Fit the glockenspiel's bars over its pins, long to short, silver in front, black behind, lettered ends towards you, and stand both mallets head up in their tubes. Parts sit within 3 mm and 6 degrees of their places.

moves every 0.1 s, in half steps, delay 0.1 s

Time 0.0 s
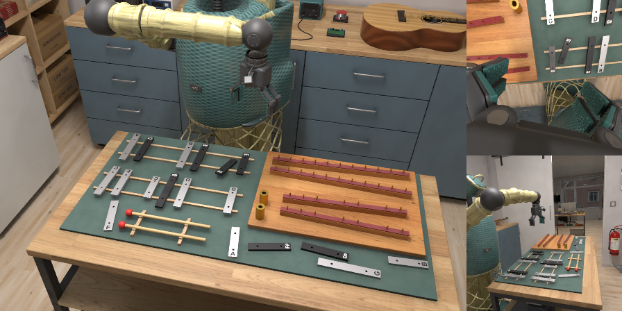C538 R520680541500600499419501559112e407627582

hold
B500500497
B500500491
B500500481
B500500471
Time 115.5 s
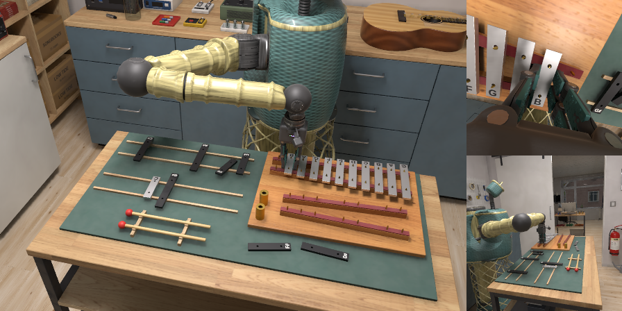C538 R550728535501600500403501524023e432662553

R502500499500498500500
hold
R500500500500500500500
R500500500500500500510
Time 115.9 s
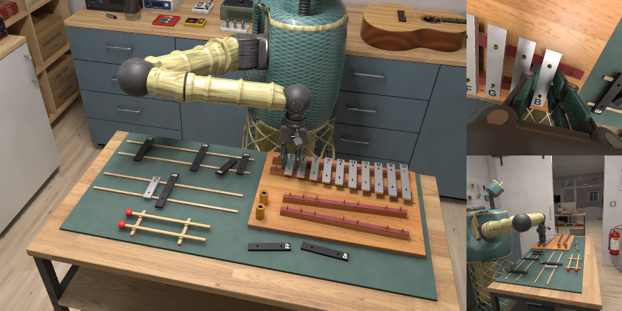C538 R551728535501600499403501523023e432662553

R500500500500500500504
R501496502
R503476500
R494454499500500500504
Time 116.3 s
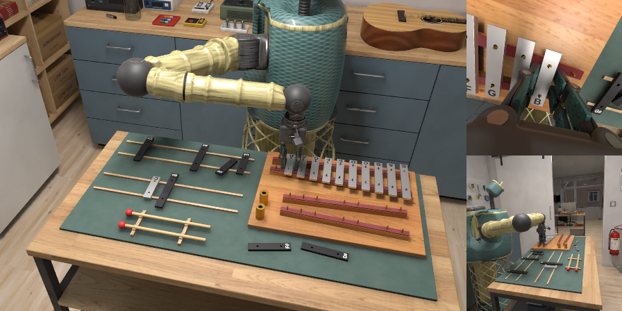C538 R550727535501600499403501523027e432662553

R462442493
R422442486500500500506e434494562
R391462482e416512581
R376486478500500500505e411524592
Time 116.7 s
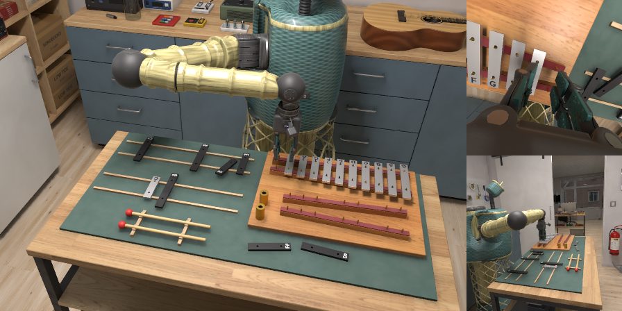C538 R542716534501600499403501523037e424659561

R369498476501498502500e415530596
R369500476501498502504e423530598
R368500477e432532596
R366500478500500503505e438530597
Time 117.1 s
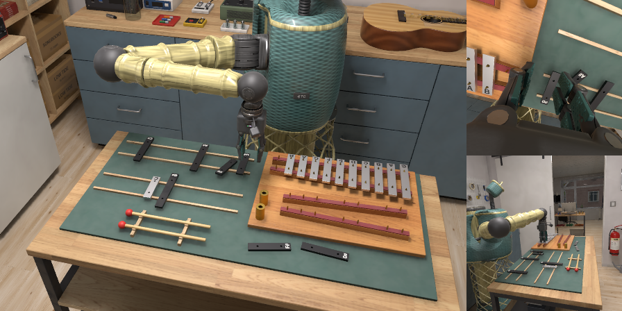C538 R514714529501600499402501522046e406665581

R366502475e447528592
R368502474500498500505e458532584
R368500477
R368500477500500503505
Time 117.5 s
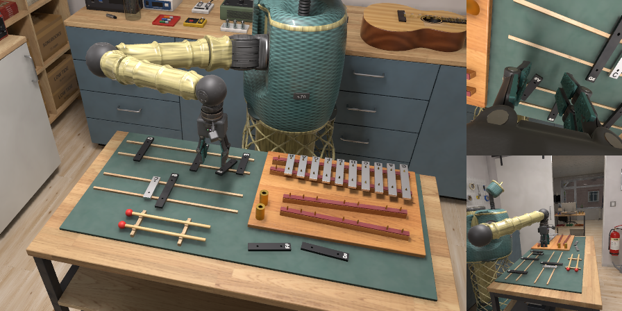C538 R485714524502600499402502521057e394671602

R369504476500500503500
R372508476
R386514478
R404518482
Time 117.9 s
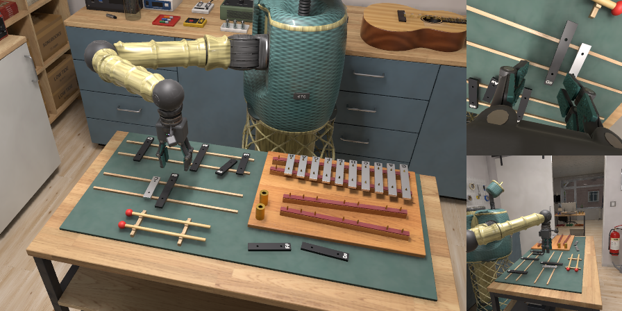C538 R457715519502600500402502521062e388676617

R432516486
R454512489500498503503
R478506494500498503503
R496502498498500501500
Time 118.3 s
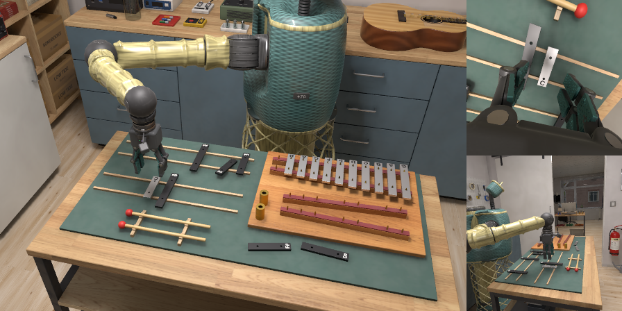C538 R440719516501600500402501520065e387678622

hold
hold
hold
R502500499
hold
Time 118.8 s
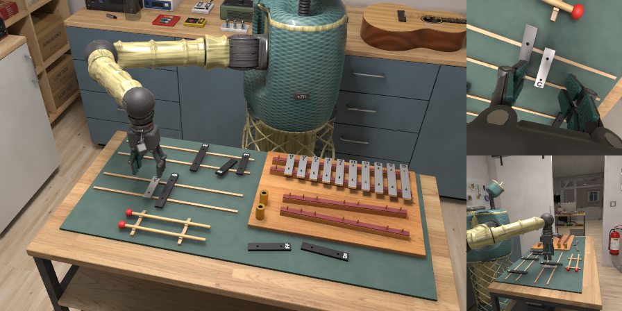C538 R440719516501600499402501520065e387678623

hold
R503520500500500500472
R503544500500500500468
R501560502
R501562502
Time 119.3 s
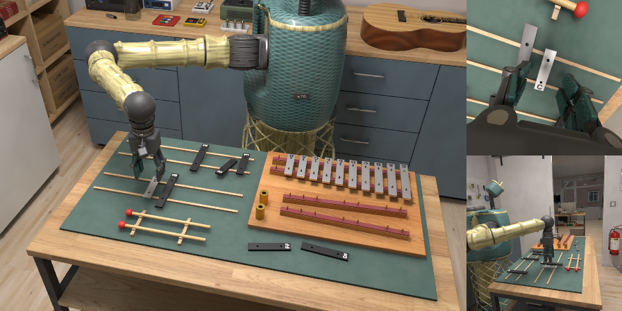C538 R440724516501600499402501520047e387679623

R501552502
R501534502
R503518500
R503506500
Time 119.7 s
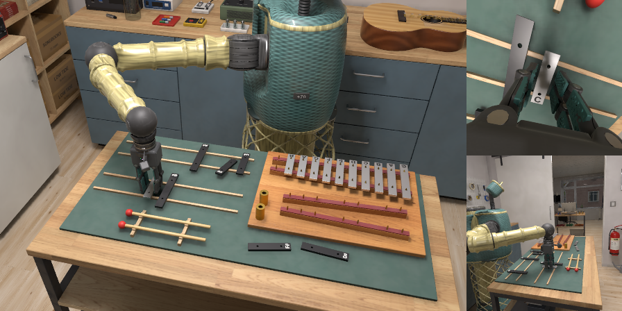C538 R440735516501600499402501520033e386681624

hold
R503498500500500500481
hold
hold
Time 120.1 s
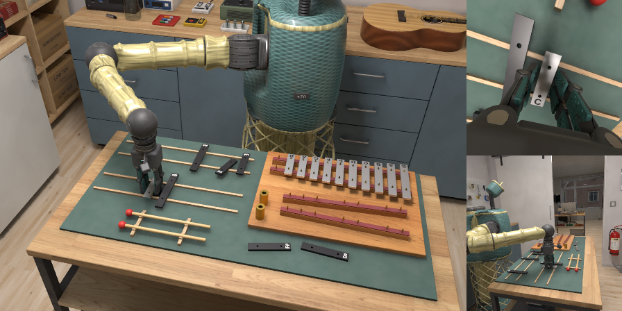C538 R440736516501600499402501520031e386681624

hold
hold
hold
R502472499
R504442499
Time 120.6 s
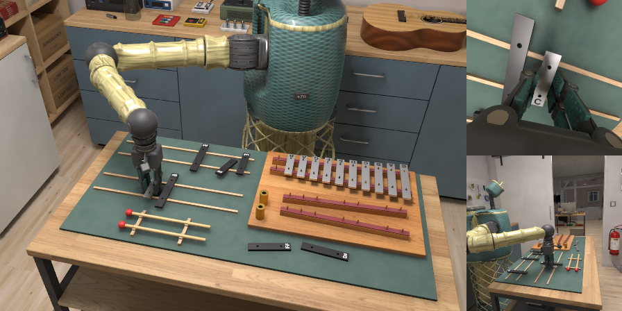C538 R440736516501600499402501520023e386681624

R521412504e503490488
R546402511
R584426519501500502500
R615456526
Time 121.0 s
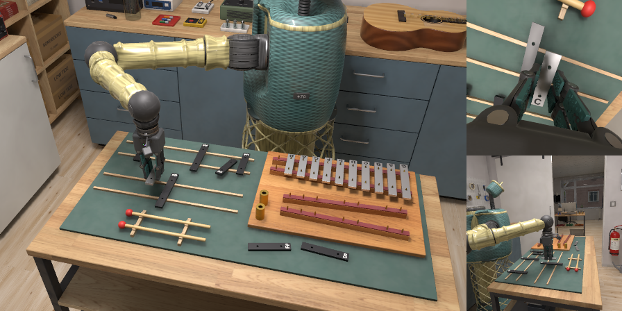C538 R445720517501600499402501520023e387679621

R632482529
R634492529502502499500
R636496531e526482431
R636498531
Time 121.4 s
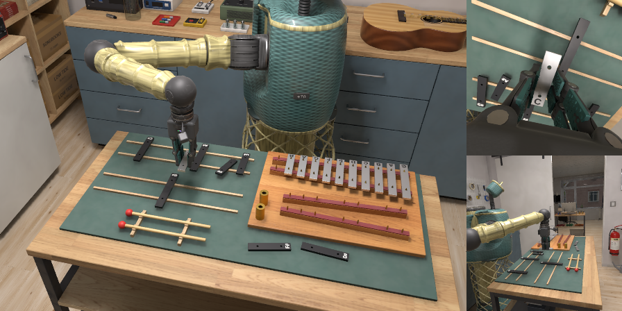C538 R471713522500600499402500521023e391673610

R637498530500502500500
R639498528
R640498530e554472405
R636496531500502497500
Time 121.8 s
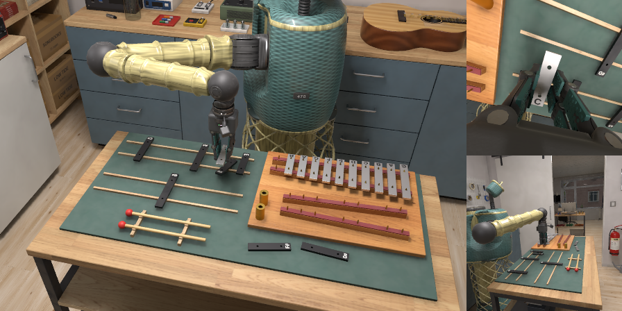C538 R500713529499600499402500522023e399667592

R637496530
R634500529
R614518525e570484417
R586534521
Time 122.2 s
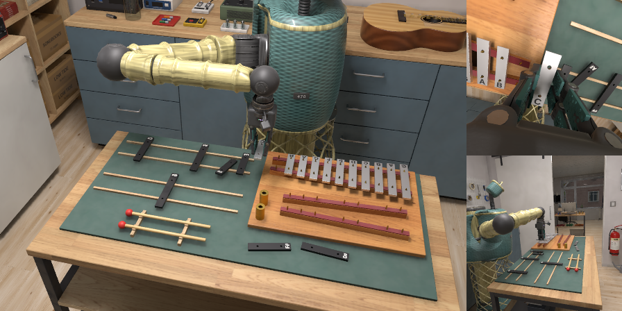C538 R529712535500600499403500523023e415659571

R546544511
R518542504
R504526502
hold
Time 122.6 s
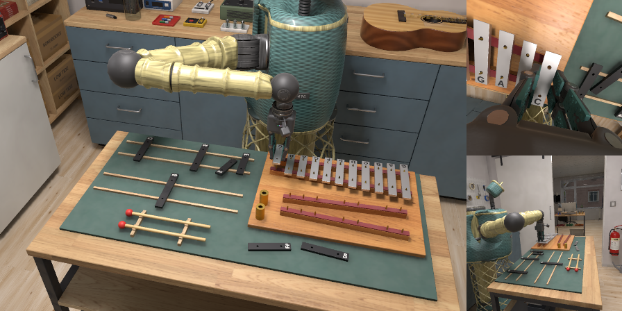C538 R541721538501600499403501523023e423660562

hold
hold
R502504499500502500500
R499510498
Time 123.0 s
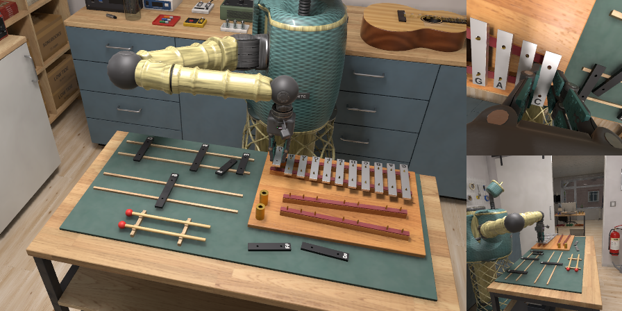C538 R541722538501600499403501523023e423661561

R499514498
R500516500
R501516502
R500516500
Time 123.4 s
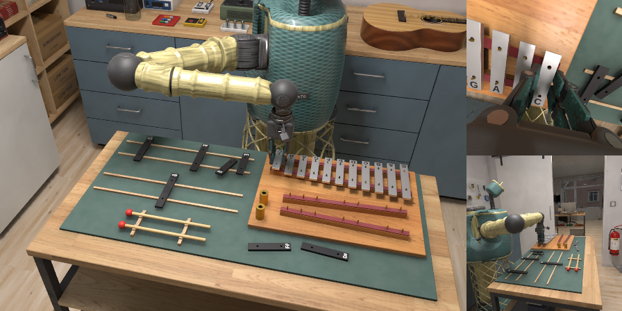C538 R541725537501600499403501524023e423662561

R500514500
R500510500
hold
hold
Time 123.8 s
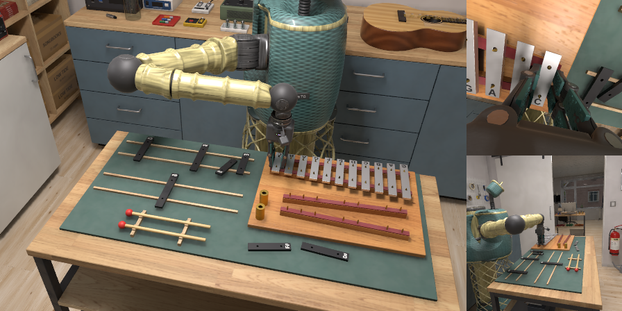C538 R541728537501600499403501524023e423663561

R503502500500500500510
R503502500500500500504
hold
hold
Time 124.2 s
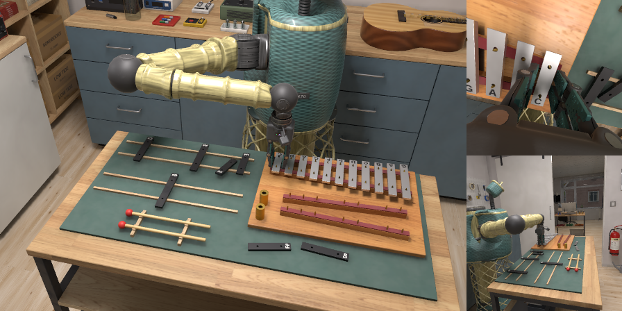C538 R541728538501600499403501524027e423663561

R502498499
R500480500
R496458498500500500504e496486508
R470442493e474488529
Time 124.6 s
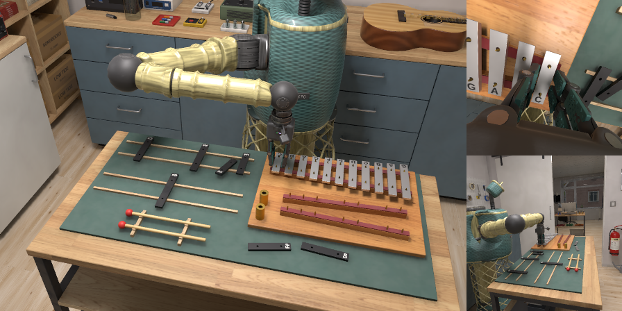C538 R541725537501600499403501524028e423662561

R436440485500500500507
R406460481
R389482476500500500506
R381496472e430530590
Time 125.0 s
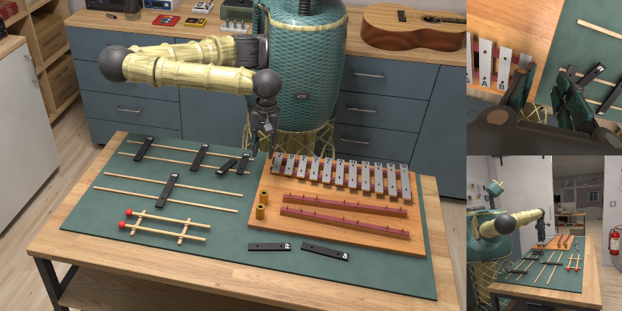C538 R525715534501600499403501524041e414661572

R378500471501500502505e438534587
R376500471e445534584
R376500471498500501506
R377502472
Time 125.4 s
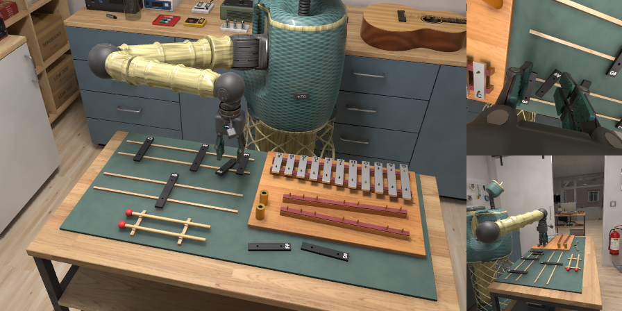C538 R498714528501600500403501524053e400668591

R377502472501500502505
R381504472
R386508471
R398512477498502501503
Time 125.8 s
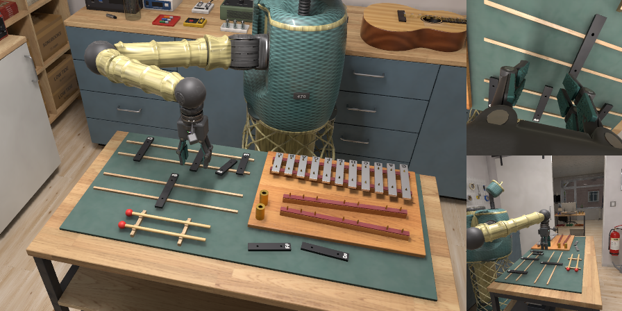C538 R472715522502600500403502524061e392673608

R416514481
R438512484
R460510487
R482506493
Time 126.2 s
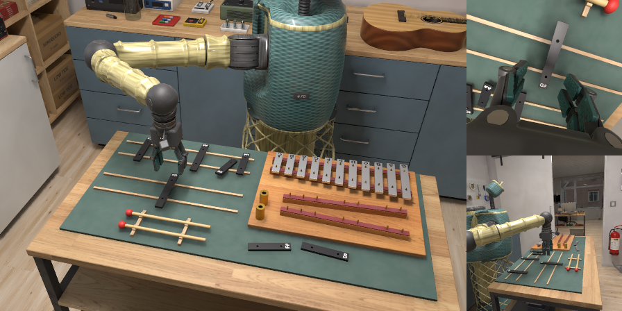C538 R455718518502600500403502525064e388676617

hold
hold
hold
R499520488498498501477e503508490
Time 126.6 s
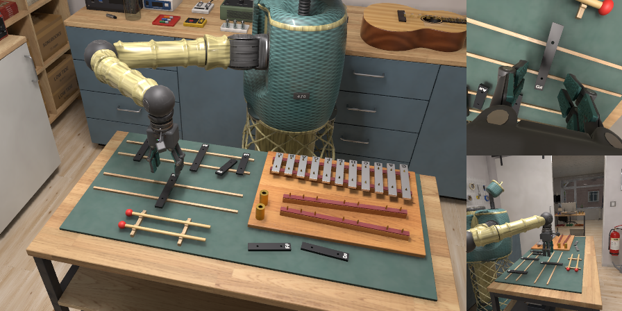C538 R453718517501600500403501525064e388676618

R498542477498498501471e504514485
R499560478
R498564487
R498552494500500500500
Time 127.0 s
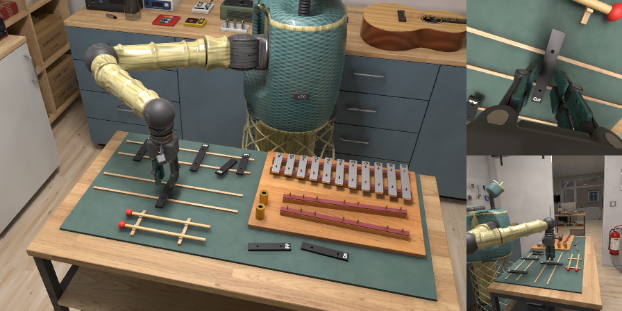C538 R453728513501600499403501524035e389678615

R500538497
R502520499
hold
hold
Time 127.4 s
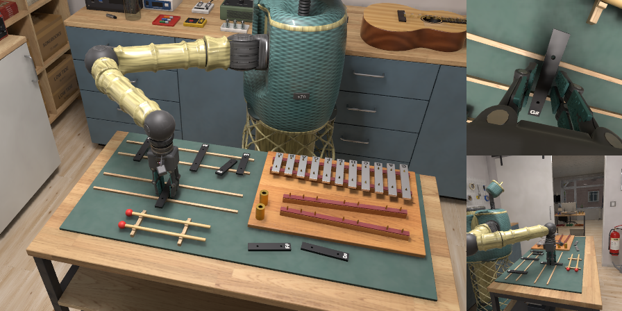C538 R452736513501600500403501524035e389680615

R503498500500500500479
hold
R500500500
hold
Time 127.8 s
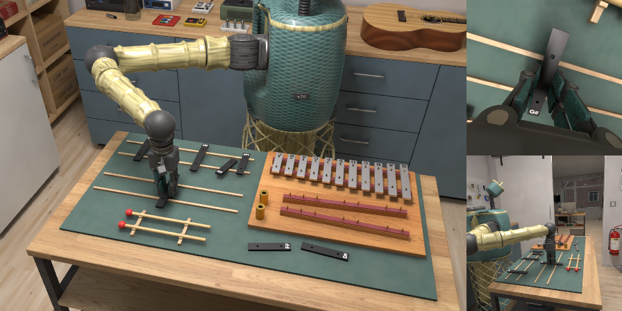C538 R453735513501600500403501524023e389680615

hold
hold
R501472502
R503444500
R522414496
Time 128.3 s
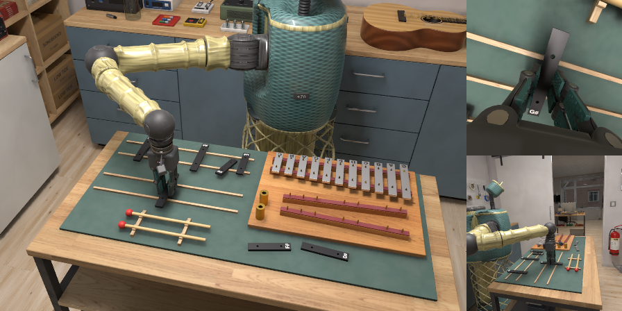C538 R452734513501600500403501524023e389680615

R547404490
R583426480e525472434
R615460474
R632486469
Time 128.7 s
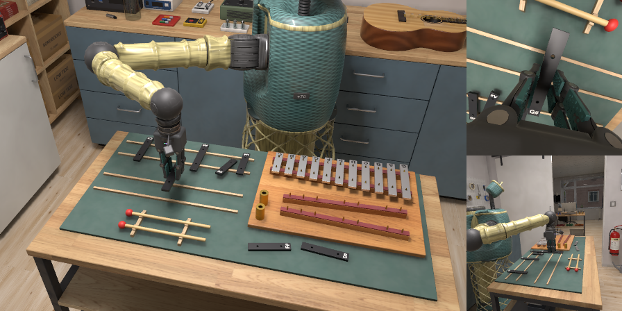C538 R462716511501600499403501524023e392674607

R633492468
R633496470
R633498470e562478403
R636498468e572484399
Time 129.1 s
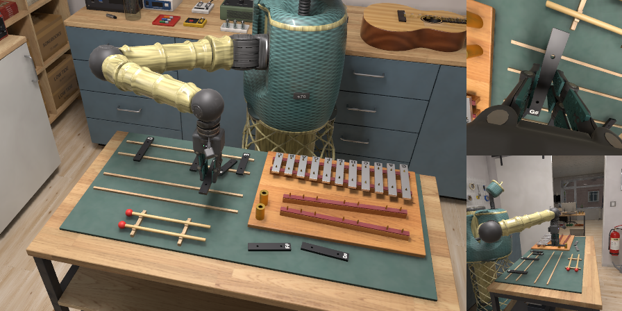C538 R490714504500600500403500524023e403667586

R636498468e580484400
R632498469
R633498470
R632498469
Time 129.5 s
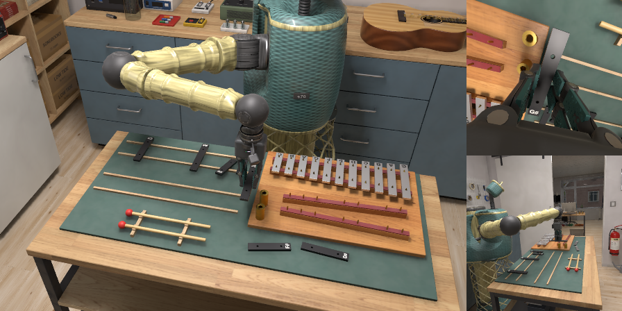C538 R519714497500600500403500524023e420663564

R634498469e597490420
R632498469
R630498470497500500500
R632498469
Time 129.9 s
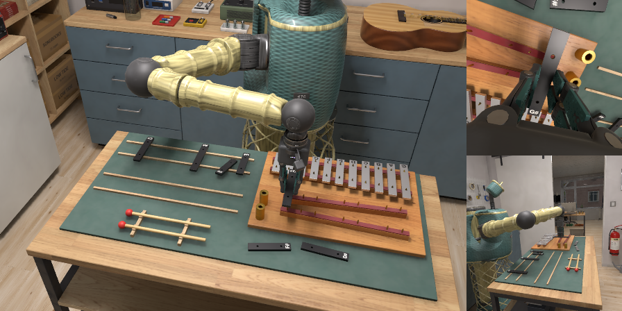C538 R548713490500600500403500524023e442659546

R632498469e616496441
R633498468
R630500467
R632498469
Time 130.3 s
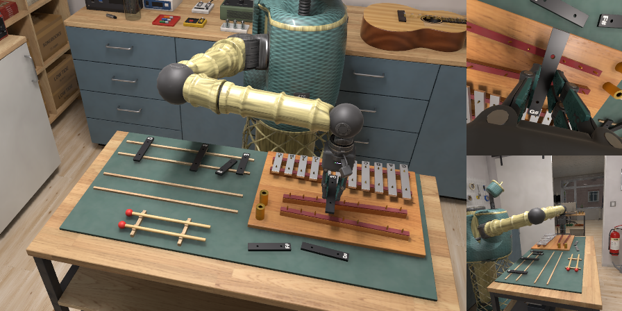C538 R577713484500600500403500524023e468657533

R632498469
R632498469
R627500470
R607516472
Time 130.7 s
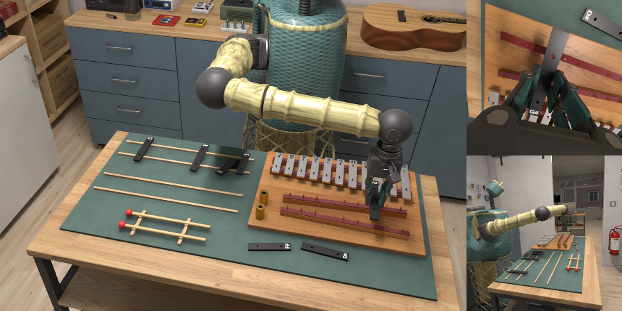C538 R605712477500600500403500524023e496656526

R580536480
R540544487e541532492
R512540493
R500524497
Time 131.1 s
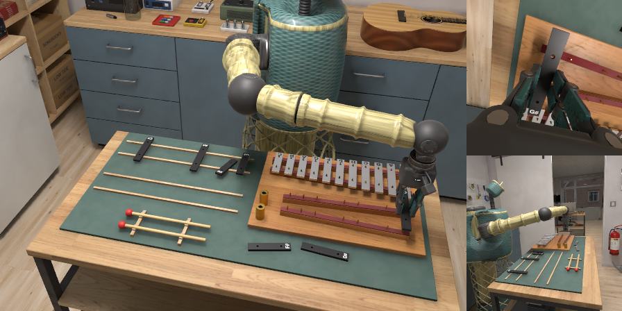C538 R623719473500600500403500524023e514660524

hold
hold
hold
R497500500
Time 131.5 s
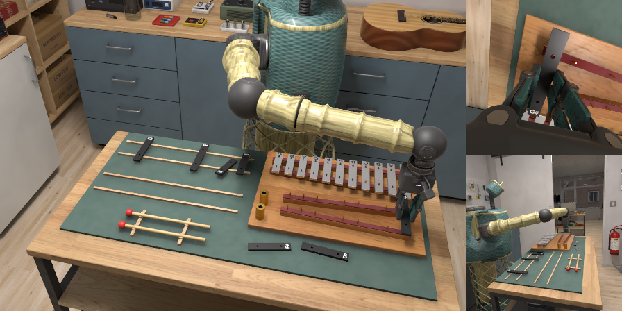C538 R624722473501600499403501524023e514662523

R494500499
R494500499
R494500499
hold
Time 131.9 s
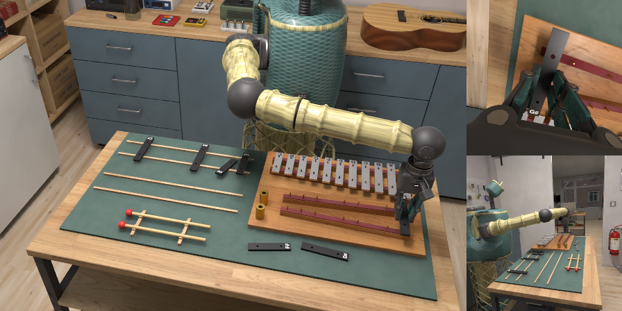C538 R623722472501600499403501524023e513663523

hold
R500504500
R499508498
R499512498
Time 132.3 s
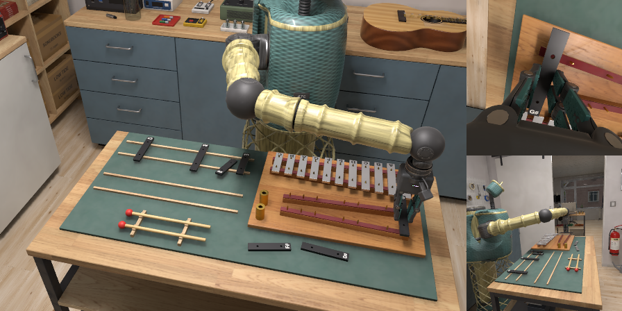C538 R622722472501600499403501524023e513663523

R500514500
R501518502
R500520500
R499516498
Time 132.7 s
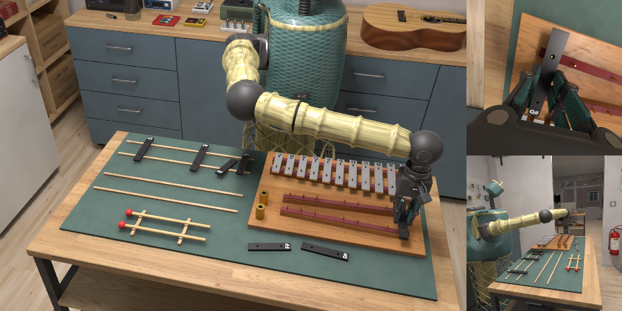C538 R622725472501600499403501523023e513664523

R499508498
hold
R499504498
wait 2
R497506500500500500510
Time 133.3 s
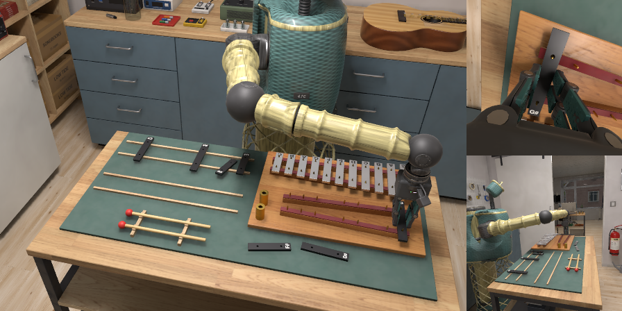C538 R622727472501600499403501523023e513665523

R497506500500500500504
R500502500
R504496502
R504484502
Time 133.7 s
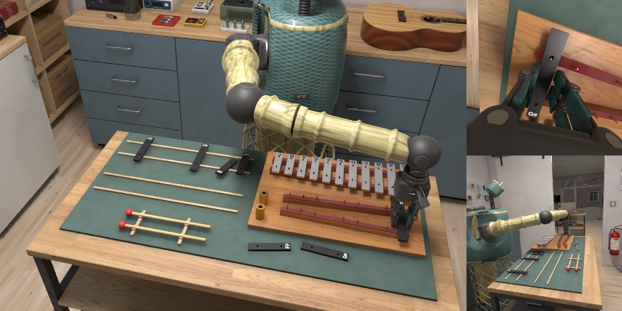C538 R622728472501600500403501524028e513666523

R500464500
R480446510
R450438530
R418452547500500500506
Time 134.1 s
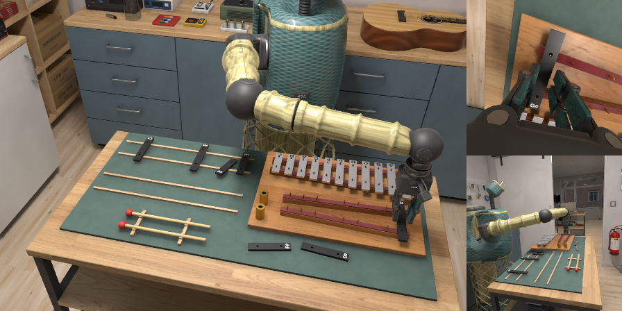C538 R621721473501600499403501524028e511662523

R397474560
R388492567501500502507
R385498566e376498528
R382500569503502500503
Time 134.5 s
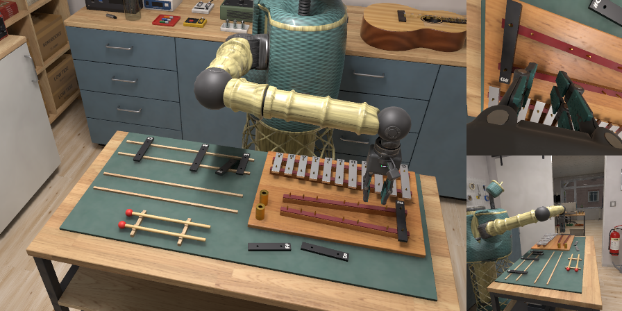C538 R601715485501600498403502523037e488656527

R382502569
R382500569503502500503
R383500570
R384500569502500503503e383508560
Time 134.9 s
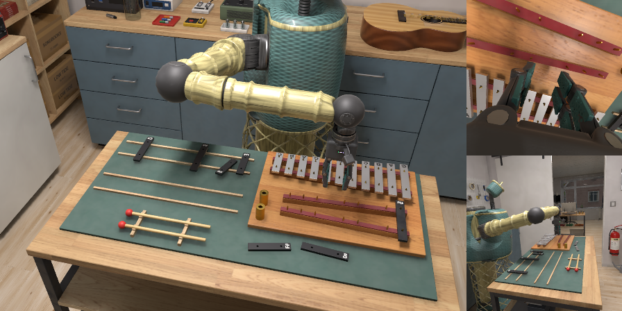C538 R575715500502600498403502524043e460656537

R383500568e389512566
R383502568503500500503e389512576
R384500569503502500500e388514584
R383500570501502502504e396514591
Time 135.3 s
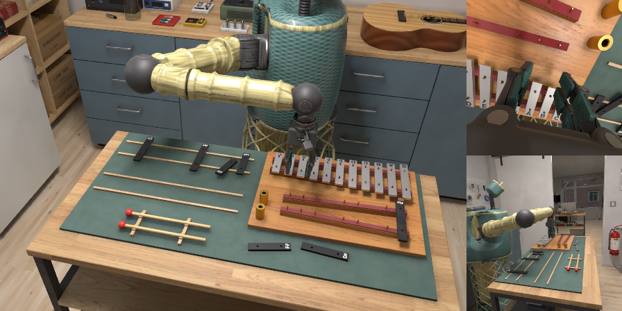C538 R550715514501600498403502524049e435658551

R386500568e402516596
R386500568503500500503e404522605
R384500569e408526614
R382500569501500502503e412532623
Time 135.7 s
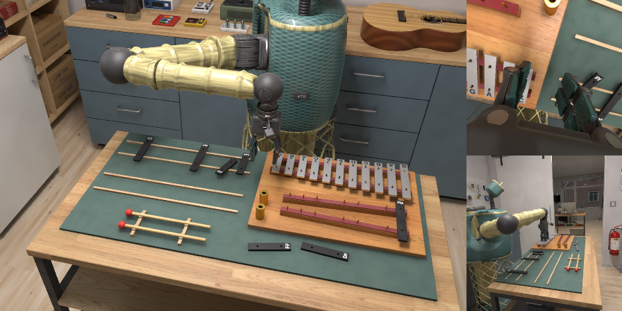C538 R526715529501600498403502525056e413662573

R384500569e422534629
R386502568504500502503e426538635
R386504568e436544641
R394508562
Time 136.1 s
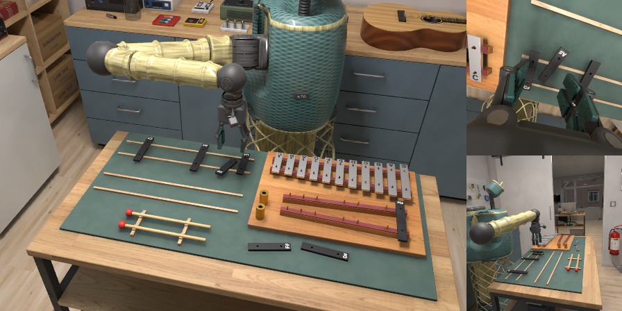C538 R500715544501600499403502525063e395669601

R406514555501502502500
R428514544
R450512533
R469510518
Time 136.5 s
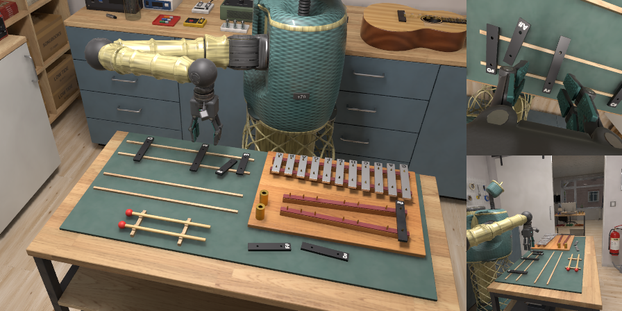C538 R480717556501600499403502526063e386679628

hold
hold
hold
hold
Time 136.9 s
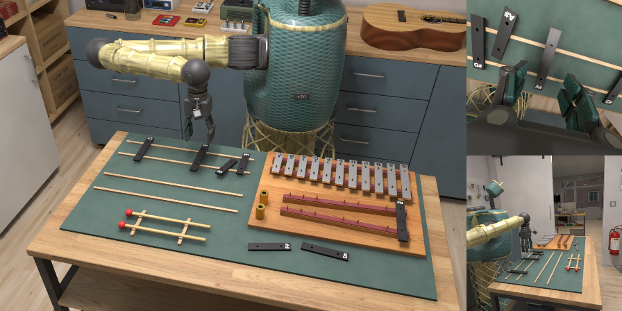C538 R476718558501600499403501526063e385681634

hold
R504498499
R506498501
hold
